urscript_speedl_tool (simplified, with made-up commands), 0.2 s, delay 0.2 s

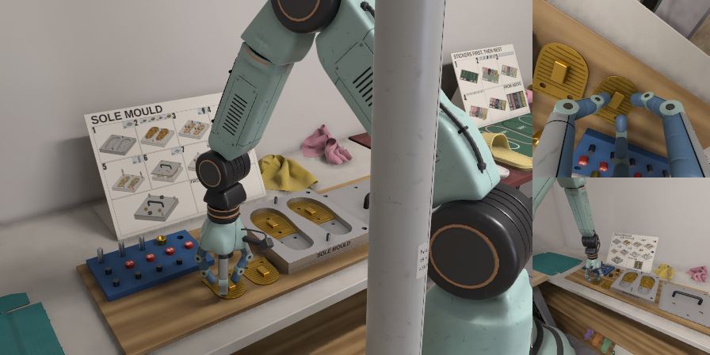R -65 624 805, -1 100 0, -82 0 -57, 33, tips 0 -26 147, 21 12 146, -20 12 146. Base. Camera 657, 1 44 90, 100 -3 0

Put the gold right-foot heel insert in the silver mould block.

speedl(in_tool([0.000, 0.000, 0.000, 0.00, 0.00, 0.00]), a=5)
rq_move(210)
set_thumb([0.000, 0.000, 0.000])
set_index([-0.016, -0.009, 0.000])
set_middle([0.016, -0.008, 0.000])
set_base([0.000, 0.000, 0.00])
